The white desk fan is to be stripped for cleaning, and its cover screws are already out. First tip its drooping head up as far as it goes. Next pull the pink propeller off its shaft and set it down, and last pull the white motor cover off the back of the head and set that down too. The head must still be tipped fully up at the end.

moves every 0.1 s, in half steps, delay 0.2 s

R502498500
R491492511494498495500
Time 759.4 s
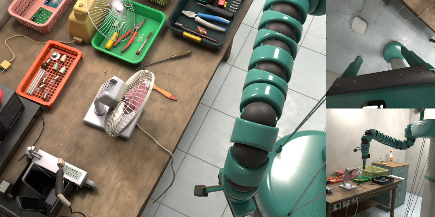C563 R540800335500600500470500595110e557731387

R475480530487492489500
R455464552478488482500
R443456571472484475500
R434450578469482471500
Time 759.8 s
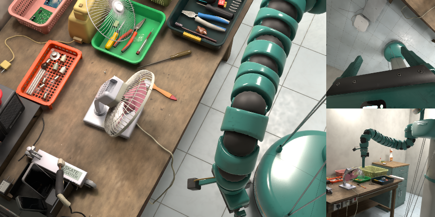C563 R536797338506600494467508594110e553732392

R434450580469482471500
R436458580466484477500
R442468583463488486500
R446478585460492494500
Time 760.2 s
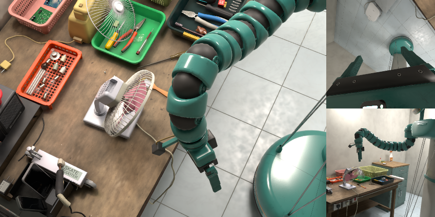C563 R522787355526593473460536584110e537739413

R450484582458494498500
R452490580458496500500
R452494580458498502500
R454494580458498502500e489472642
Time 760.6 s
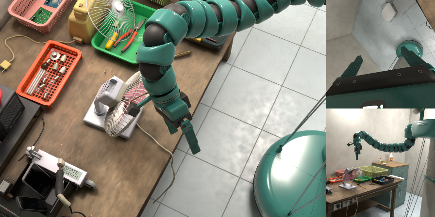C563 R512782371532582452457558570110e528746437

R460500581461500506500
R461516597463506513500
R465522595464510519500
R477524572470510519500
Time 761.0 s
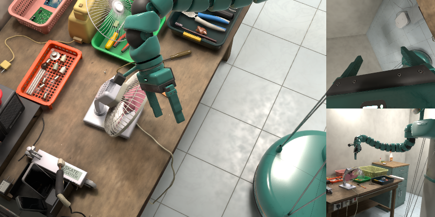C563 R502781386531566431454574550110e527750461

R478526566474510520500
R482526567476510520500e535578531
R481528573474510522500
R478530580472512523500
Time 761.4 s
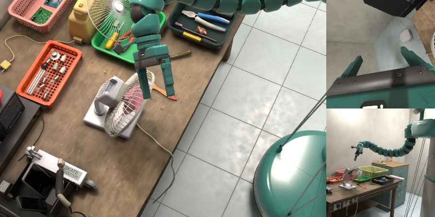C563 R495787406515549414445577534110e535768475

R478538586471514525500
R483548591473516530500
R489560595477520532500
R497572592481526534500
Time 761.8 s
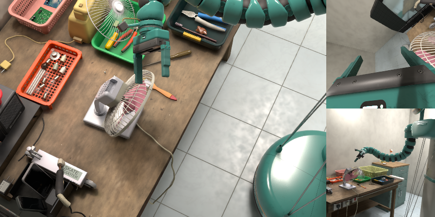C563 R490795424499531405435572525110e542787481

R502576589485528535500
R504578587487528535500
R503578591487528535500
R503578593487528535500
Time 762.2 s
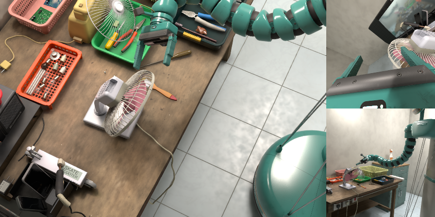C563 R489810444475515404423557529110e554807486

R504570587489528533500
R505558571491522527500
R503538549494516520500
R504518522497508510500
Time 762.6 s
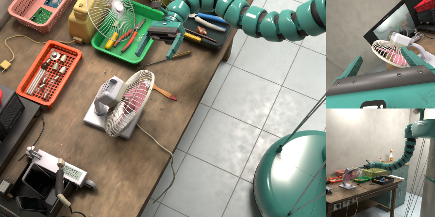C563 R490826463455497411418540540110e567823495

R504502504
R502498496
hold
hold
hold
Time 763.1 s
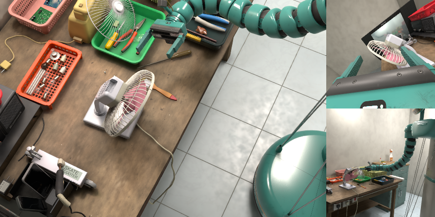C563 R490830468450492413418536544110e570826499

R504496496
R505496494
hold
R502496498
hold
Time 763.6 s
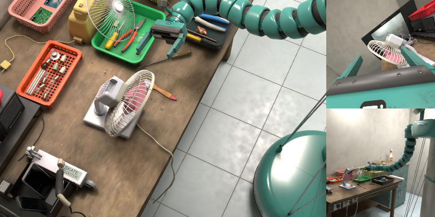C563 R490830467450493413418536544110e571827498

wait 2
R502506498
R502520498e501514506
R504536498e500534504
R504546500e500548504
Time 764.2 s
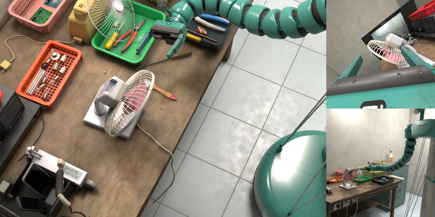C563 R490831467451493413418536544110e570827498

R502546500e499548506
R502536498e500544502
R502518498
R502502498
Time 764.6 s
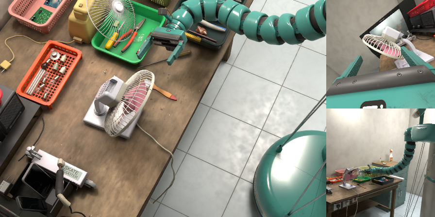C563 R490841467451492413418536544110e570835499

hold
hold
hold
R486500479
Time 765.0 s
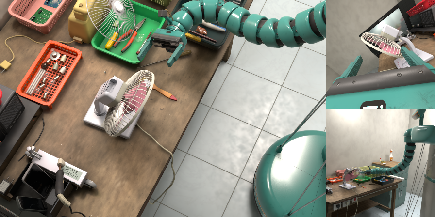C563 R490842467451493413418536544110e570838498

R470500459
R467498451500498500500
R470498455
R476496454
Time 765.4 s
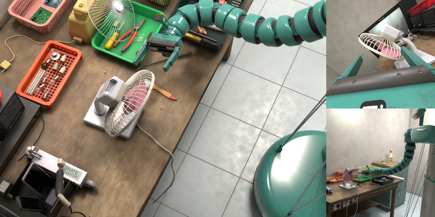C563 R486842462451492413417536543110e568837497

R478494458500502498500
R483494466498502496500
R490496477497500494500
R497498490493500485500
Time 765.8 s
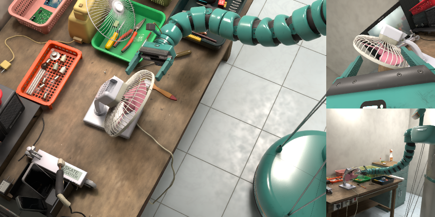C563 R480842453451492413418537543110e564835493

R500496496488500479500
R501490494486502475500
R499486492488506475500
R497480488487510473500
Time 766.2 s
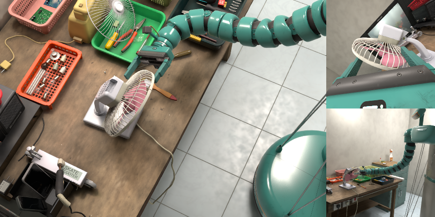C563 R479841451451492413421547540110e563834491

R495478485485512470500
R494476483483512468500
R491476485481512468500
R489476487481512470500
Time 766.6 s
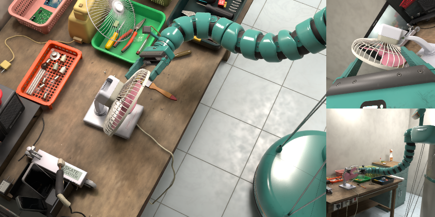C563 R478838449444495417434563541110e564835480

R489478489479510472500
R489478489479510472500
R489480487479510472500
R489482491478512474500
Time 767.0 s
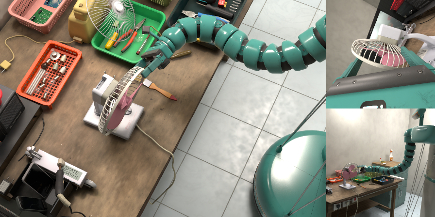C563 R475833448434499425455581538110e565833469

R488484495478510478500
R490486495482508482500
R494490495485504487500
R498494496491502493500
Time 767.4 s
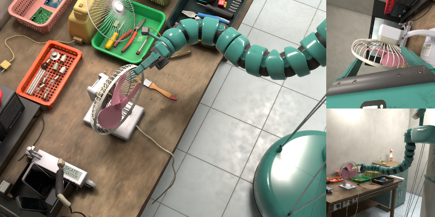C563 R473830447429501430470590532110e565829462

R502496496
hold
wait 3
R506496501505500509500
R512498505514500519500
